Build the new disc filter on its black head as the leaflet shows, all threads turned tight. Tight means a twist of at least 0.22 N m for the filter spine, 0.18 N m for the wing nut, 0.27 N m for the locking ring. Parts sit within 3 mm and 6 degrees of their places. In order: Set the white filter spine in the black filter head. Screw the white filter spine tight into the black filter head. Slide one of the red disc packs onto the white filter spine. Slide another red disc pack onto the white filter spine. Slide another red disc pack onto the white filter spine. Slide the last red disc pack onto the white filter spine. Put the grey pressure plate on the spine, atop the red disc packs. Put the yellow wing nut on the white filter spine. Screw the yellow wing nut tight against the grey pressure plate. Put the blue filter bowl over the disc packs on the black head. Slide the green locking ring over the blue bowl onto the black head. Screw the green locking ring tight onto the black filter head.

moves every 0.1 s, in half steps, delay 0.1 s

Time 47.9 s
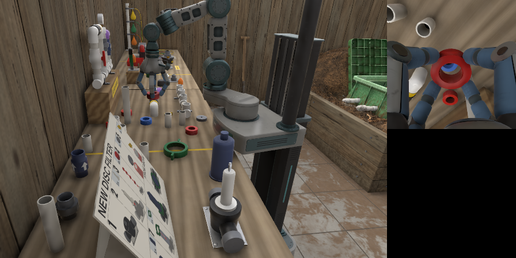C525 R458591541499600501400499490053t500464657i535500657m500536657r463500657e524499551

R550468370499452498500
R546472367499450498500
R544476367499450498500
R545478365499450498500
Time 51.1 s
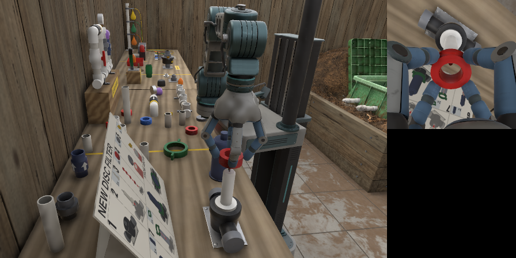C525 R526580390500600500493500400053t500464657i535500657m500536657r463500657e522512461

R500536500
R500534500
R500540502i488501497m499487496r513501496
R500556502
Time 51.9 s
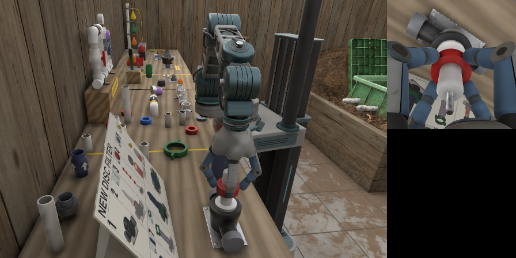C525 R527603390500600501493500400053t500464657i535500658m500536657r463500657e522516459

R500536500t500508498i488501496m499487496r513501496
R500518500i488501496m499487496r513501496
Ri488501496m499487496r513501496
R500500502i488501496m499487496r513501496
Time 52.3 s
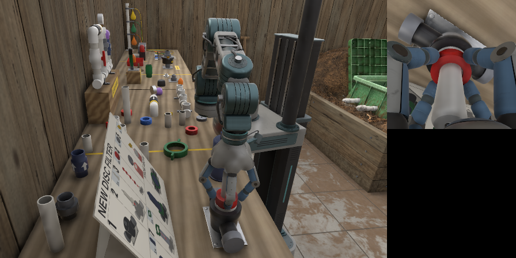C525 R527610390500600500493500400053t500464657i535500658m500536657r463500657e521519457

Ri488501496m499487496r513501496
Ri488501496m499487496r513501496
Rt500504499i494500498m499493498r507500498
Rt500500499i500500501m500501500r501500500
Rt500498500i502500500m500502500r498500500
Rt500496500i504500500m500504500r496500500
Rt500494500i507500499m500506500r493500500
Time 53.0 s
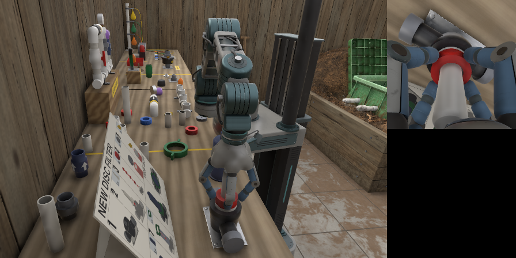C525 R526610390500600500493500400056t500463657i537500658m500537658r462500658e521519457

hold
Rr497500500
hold
Rr501500500
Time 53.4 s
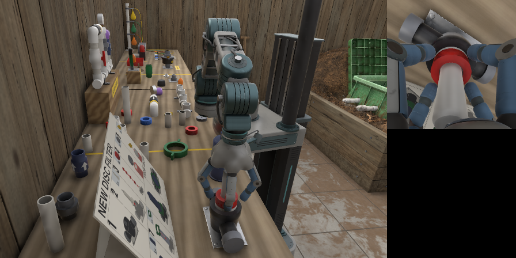C525 R526610390500600500493500400068t500457657i543500657m500543658r456500658e521519457

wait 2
R500464500
R500426500
R500396500
R498390501
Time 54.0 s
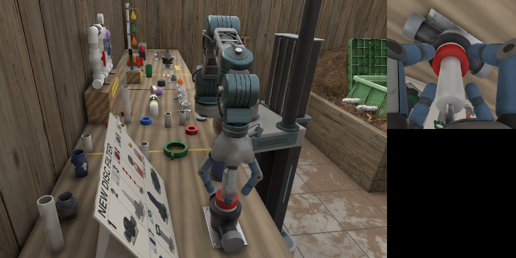C525 R526602390500600500493500400068t500457657i544500657m500543658r457500658e521517459

R489406512
R476430529500502500500i499500500m500499500r501500500
R450456557t500503500i494500499m500494499r506500499
R429472583t500500501i499500500m500499500r501500500
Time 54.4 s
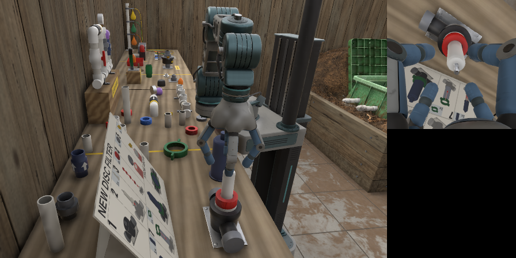C525 R524583392500600499492499400068t500457657i543500657m500543658r457500658e520511465

R419488601t500503499i495500499m500495499r505500499
R418496609t500499500i501500500m500502500r498500500
R420504612502498500500t500501500
R421506614t500499501i502500501
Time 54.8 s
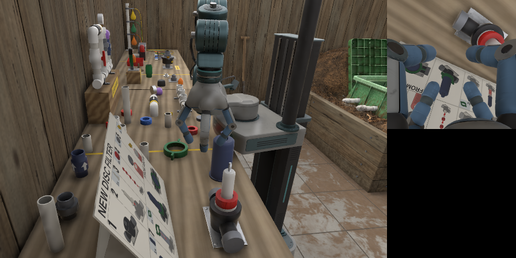C525 R509580412500600499492499400062t500459657i540500657m500540657r461500657e514505484

R425506617
R430504620500500502500
R435504624
R441502625
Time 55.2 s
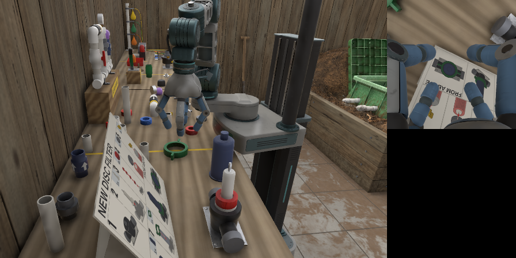C525 R493581436499600499493499400065t500458658i542500658m500542657r458500657e510501505

R447498627502504500500
R451494628502506500500
R454492631502508500500
R458490632502510500500
